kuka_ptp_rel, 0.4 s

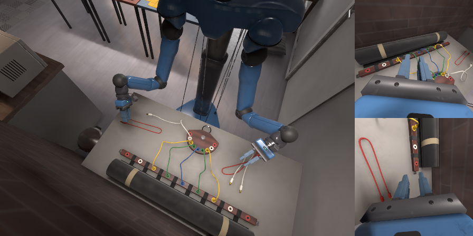R joints 24 15 123 33 -107 73, 545 -298 221, 58 31 -75, 77 9 63, 27. L joints 45 17 122 66 -102 139, 514 368 306, 74 -51 -43, -57 -82 -1, 22. Torso joints 676. Base. Camera 774 158 1080, -38 -20 -90, -44 90 -1

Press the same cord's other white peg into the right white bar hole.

R: PTP_REL {A1 -7.08, A2 -3.70, A3 -0.79, A4 -11.85, A5 -0.66, A6 -25.22}
